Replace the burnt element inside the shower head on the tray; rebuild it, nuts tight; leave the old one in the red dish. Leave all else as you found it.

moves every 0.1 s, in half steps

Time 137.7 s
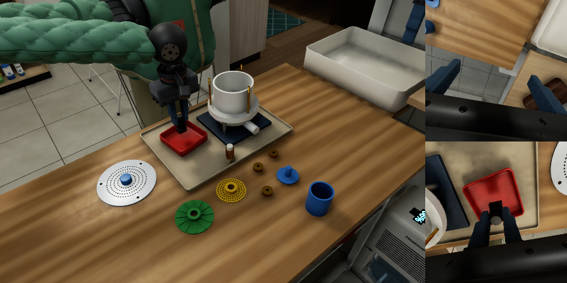C544 R476633412500600500419500442021e353557397 L606575404500600500575500566110e613539529

hold
R501516502
R501534502
R499536503
R499526503
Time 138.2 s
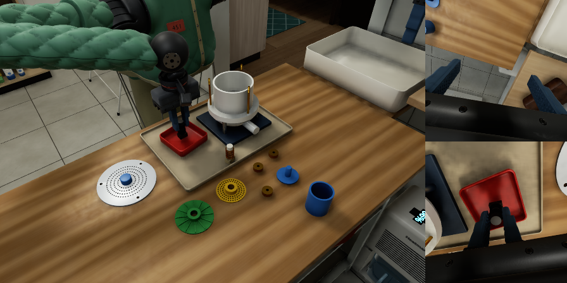C544 R476639412500600500419500442021e354558396 L606575403500600500575500566110e613539529

R499512503
hold
R500498504 L500496504
hold
R499498503500500500530
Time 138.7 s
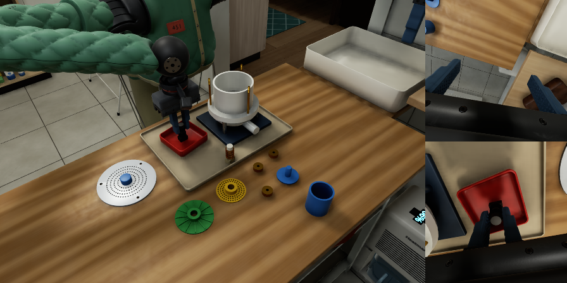C544 R476641412500600500419500442021e354559395 L606575404500600500575500566110e613539529

hold
hold
hold
R502492503
R502476503e507500496
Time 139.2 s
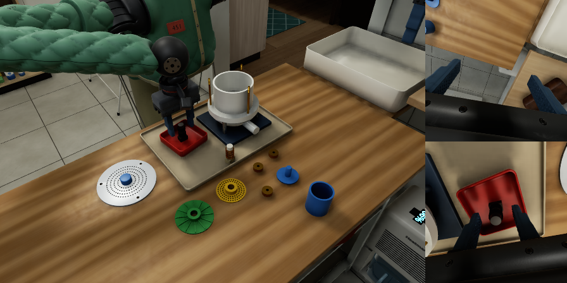C544 R476641412501600500419501442051e354559395 L606575404500600500575500566110e613539529

R501458502
R502450499500496500500
R511452496500490500500
R533464480500484500500
R557478463500480500500
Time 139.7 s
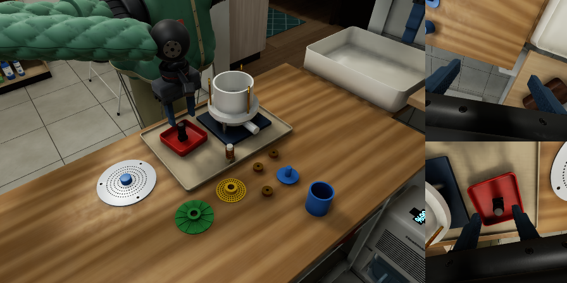C544 R479630410501600500423501437051e356555396 L606575404500600500575500566110e613539529

R582490446500476500500e592466470
R597500437500472500500e608472465
R597512437500474500500e610480466
R587518443499476498500e604488470
R567518457499482498500e581498475
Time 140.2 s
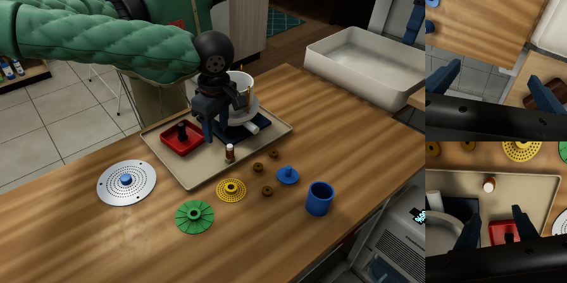C544 R502632394500600501439501421051e379547389 L607575403500600500575500566110e613539529

R542516472499486498500e557506482
R519510489e530508489
hold
hold
hold
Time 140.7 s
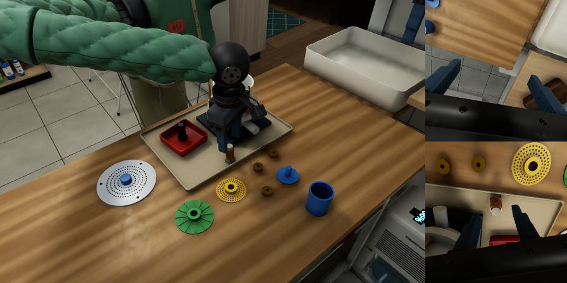C544 R508635390500600501444501417051e385547388 L606575404500600500575500566110e613539529

R499514503498504501500
R500530504498508501500
R500534504500508500500
R499522503
R499510503
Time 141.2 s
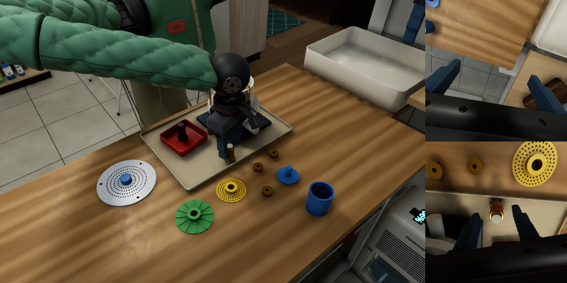C544 R508641391500600501440501420051e387548387 L607575403500600500575500566110e613539529

R499502503
hold
hold
R499496503500500500461
hold
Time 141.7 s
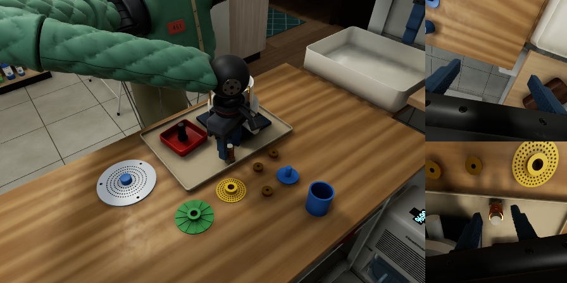C544 R508642391500600501440501420037e387549387 L606575404500600500575500566110e613539529

hold
hold
hold
hold
R501480502
R501462502e504498500
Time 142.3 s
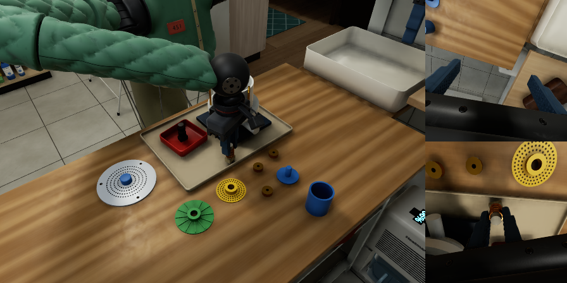C544 R508640390500600501440501420021e387548387 L606575403500600500575500566110e613539529

R500432504e500488504
R500408507500504500500e497478511
R501388513498508501500e500464516
R503378524500510500500e502460520
R507378538500514500500e508454521
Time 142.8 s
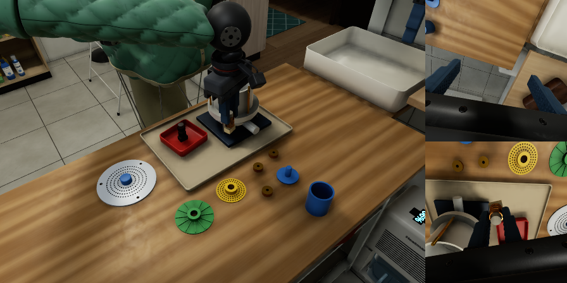C544 R508614394501600501436501424021e383541391 L606575404500600500575500566110e613539529

R506386552500516500500e512452523
R508402575500516500500e520448525
R511420592501516502500e526450524
R513442607501516502500e534452522
R513466614500516500500e538454521
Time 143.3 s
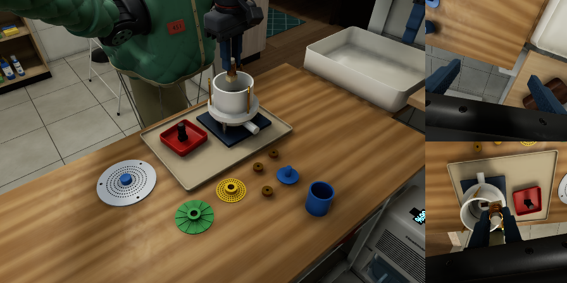C544 R511594416500600500425500434021e385527399 L606575404500600500575500566110e613539529

R511490603500514500500e537464515
R508508579502512499500e535478507
R506522548502510499500e529492499
R502532522500506500500e524504490
R500554507e526516482
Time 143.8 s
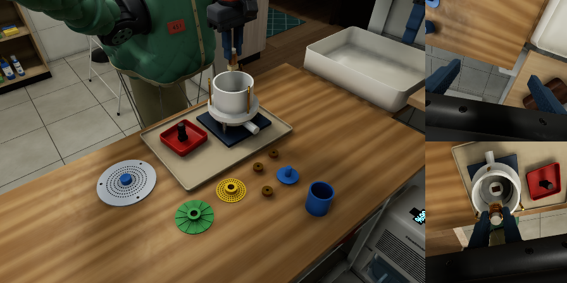C544 R512599430501600500419500441021e391520402 L606575403500600500575500566110e613539529

R500576504e529524475
R500594504e533530473
R501596502e536532471
R499576503e531528474
R499554503
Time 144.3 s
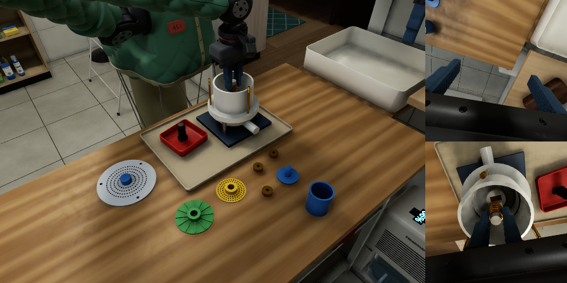C544 R513621430500600500419500441021e397526397 L606575403500600500575500566110e613539529

R499526503
hold
R500496504
hold
hold
hold
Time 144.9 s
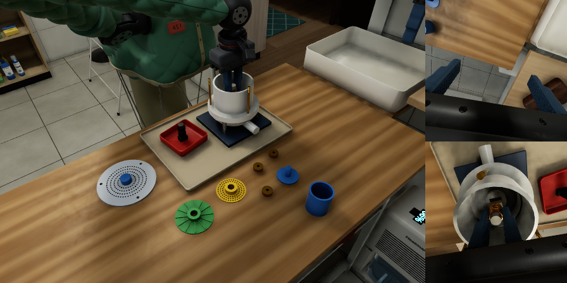C544 R512623430500600500419500441021e398527396 L606575404500600500575500566110e613539529

R501514502
R501530502
R499534503
R499526503500502500500
hold
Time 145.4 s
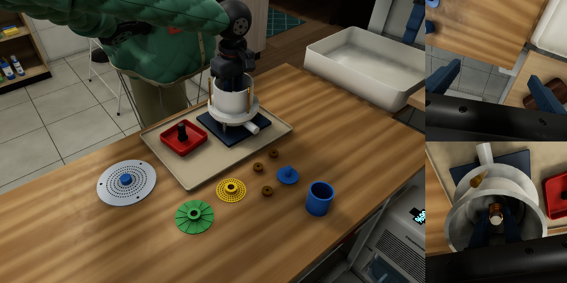C544 R513630430500600500419500441021e400528395 L606575403500600500575500566110e613539529

R499502503500500500500
hold
hold
R499500503500500500540
R499500503500500500540
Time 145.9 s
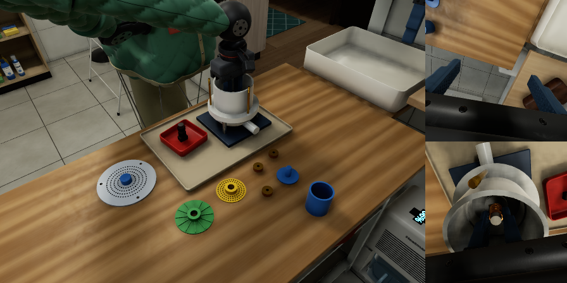C544 R513630430501600500419501441024e400528395 L606575404500600500575500566110e613539529

R499500503500500500540
R500498504500500500527
hold
hold
R499494503
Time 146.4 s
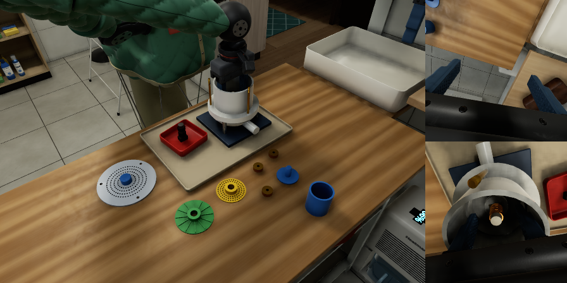C544 R513630430501600500419501441061e400529395 L606575404500600500575500566110e613539529

R501478502e502506496
R501456502e496500500
R499426503e487488510
R499404503e483478518
R501402502e485480518
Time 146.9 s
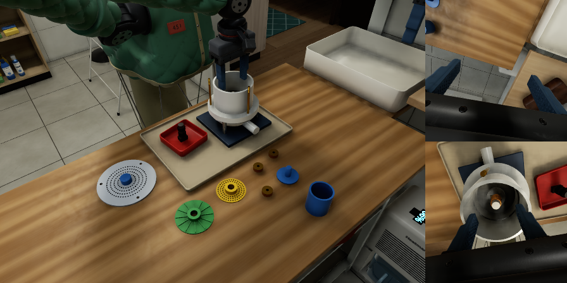C544 R513614430501600500419501441062e395525397 L606575404500600500575500566110e613539529

R503414501e492484514
R511436487e503492505
R518458468e515500498
R535478442e529508487
R546494421e542516481
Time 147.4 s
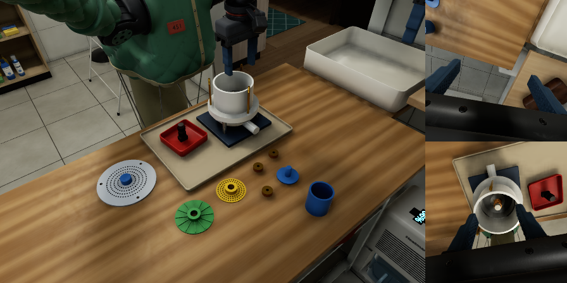C544 R518602421501600501419501441062e394523400 L606575404500600500575500566110e613539529

R554512407e553522475
R555522401e558528472
R555530401e562530472
R555534401e565534472
R556538403e570538472
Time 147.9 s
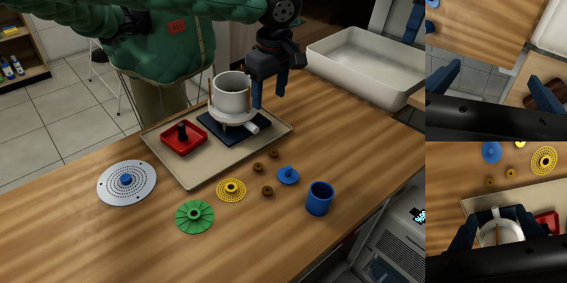C544 R532610394500600501419501441062e406529394 L606575403500600500575500566110e613539529

R556542403e572540473
R556546403497502499500e578542474
R553548405e576546475
R555550406e582550476
R553552410e580552477
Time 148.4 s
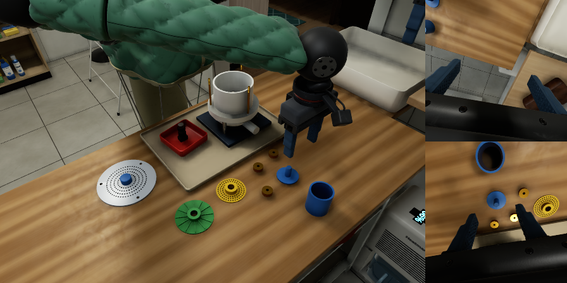C544 R547623369500600501419501442062e422538388 L606575403500600500575500566110e613539529

R549554414e579554480
R542552426e567570476
R530542449e550574474
R518534468e534562479
R507514489e528538488
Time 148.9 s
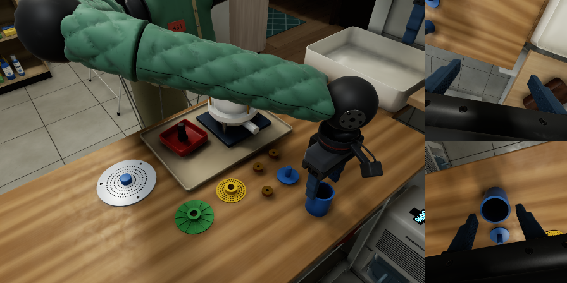C544 R555635353500600501419500442062e433551383 L606575403500600500575500566110e613539529

hold
hold
hold
R502512503500500500512
R502526503
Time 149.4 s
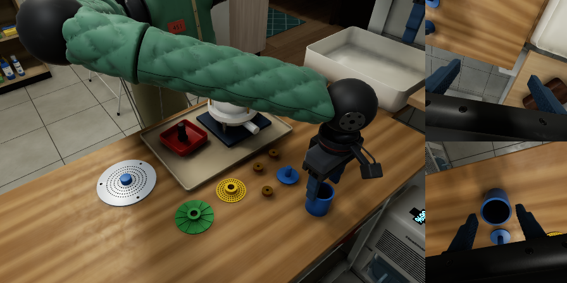C544 R555637354500600500419501442062e434552383 L606575404500600500575500566110e613539529

R500528504
R500518504
R500506504
hold
hold
hold
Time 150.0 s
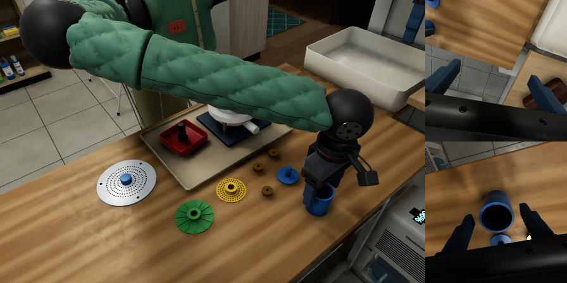C544 R555641354500600500419501442074e434554382 L606575404500600500575500566110e613539530

hold
hold
R499496503500500500470
hold
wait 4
R501496502500500500492
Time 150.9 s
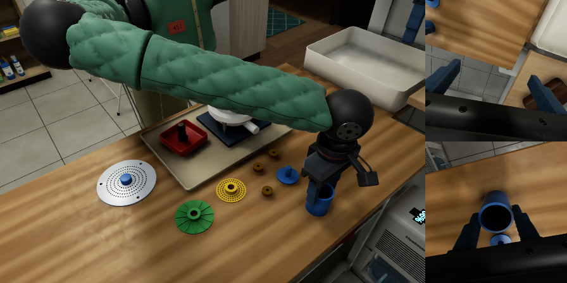C544 R555641354500600500419501442051e434554382 L606575404500600500575500566110e613539529

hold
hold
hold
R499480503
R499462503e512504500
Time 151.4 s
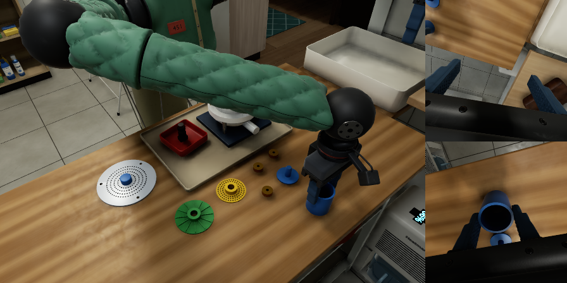C544 R555639354501600501419501442051e434554382 L606575403500600500575500566110e613539529

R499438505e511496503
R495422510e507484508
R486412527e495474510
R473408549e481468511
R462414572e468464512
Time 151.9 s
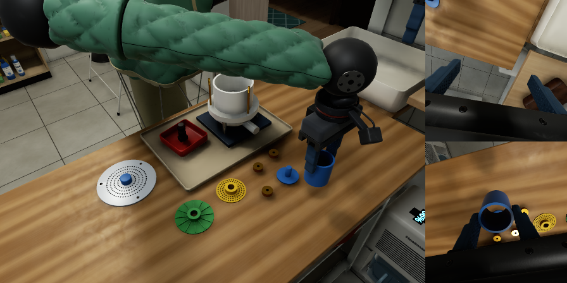C544 R552619360501600500419501442051e428545385 L606575404500600500575500566110e613539530

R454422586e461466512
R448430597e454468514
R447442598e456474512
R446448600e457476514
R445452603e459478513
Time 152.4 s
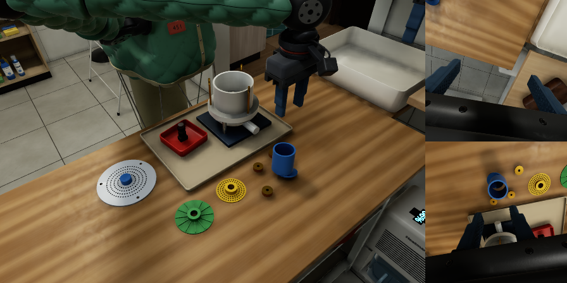C544 R538603385501600500419501442043e412535390 L606575404500600500575500566110e613539529

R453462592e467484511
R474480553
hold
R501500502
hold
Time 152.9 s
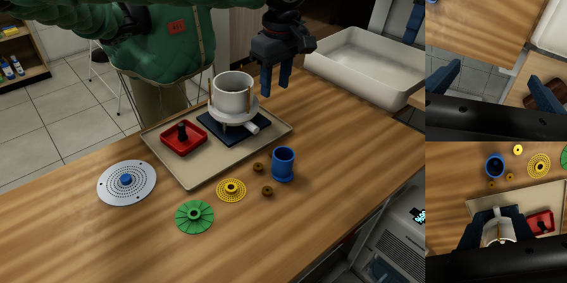C544 R533600394500600501419501442043e406532392 L607575403500600500575500566110e613539529

hold
hold
R504516495500500500531 L499496505
R510542482
R516574469e535538477
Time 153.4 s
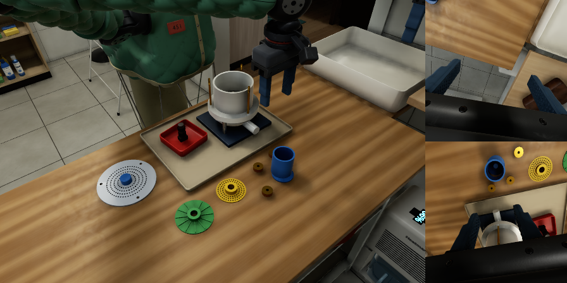C544 R534605391500600501419501442066e408533391 L606575404500600500575500566110e613539529

R521596462e541550471
R523608456e547556469
R521600462e547552474
R514582473e540544478
R510554485e531532486
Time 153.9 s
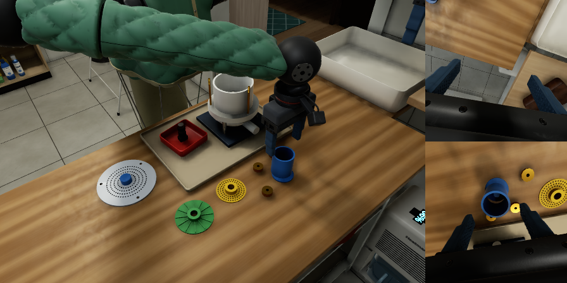C544 R539631381500600501419501442074e415544385 L606575403500600500575500566110e613539529

R504524495e523520491
Re517514494
hold
hold
R501516502
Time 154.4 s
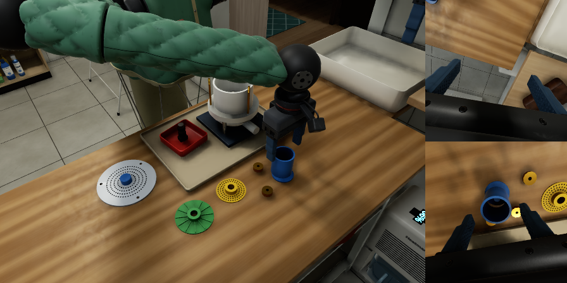C544 R540633381501600501419501442074e416546384 L606575404500600500575500566110e613539529

R501534502
R501536502
R499526503
R500510504
Re515518493
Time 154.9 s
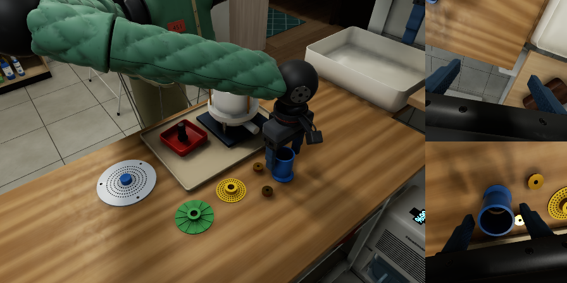C544 R540641381500600501419501442074e418548383 L606575404500600500575500566110e613539529

R499496503
hold
R501496502500500500468
hold
hold
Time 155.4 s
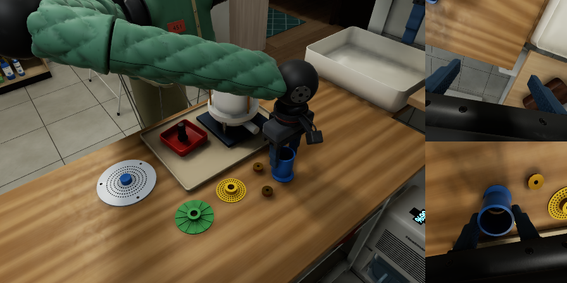C544 R540641381500600501419501442051e418549383 L606575404500600500575500566110e613539529

hold
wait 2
R499480503
R499462503
R499432503
R499410505e501478509
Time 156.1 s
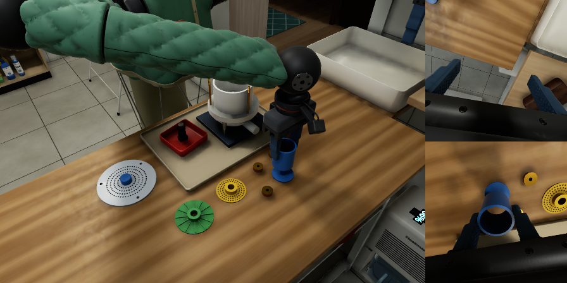C544 R540631381501600501419501442051e416546385 L606575404500600500575500566110e613539529

R495392515e496472512
R487388529e490468515
R475392548e481464519
R463402567e475466520
R456416582e469470519
